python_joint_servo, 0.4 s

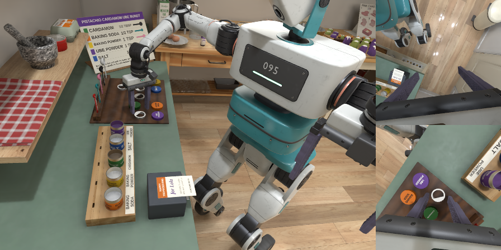R joints 91 100 -109 120 -99 75 -67, 291 -461 53, 0 0 -100, 100 -2 0, 61. L joints 117 66 -83 116 -65 112 -125, 348 301 331, 0 0 -100, 0 100 0, 128. Torso joints 291. Base. Camera 757 314 684, -56 -56 -62, -76 64 11
right.servo_j([1.593, 1.744, -1.902, 2.101, -1.732, 1.305, -1.169])
right.gripper.move(0.061)
left.servo_j([2.037, 1.152, -1.454, 2.020, -1.139, 1.963, -2.175])
left.gripper.move(0.128)
torso.move(0.291)
base.move(0.000, 0.000, 0.000)

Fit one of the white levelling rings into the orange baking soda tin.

right.servo_j([1.552, 1.718, -1.940, 2.077, -1.760, 1.231, -1.156])
right.gripper.move(0.053)
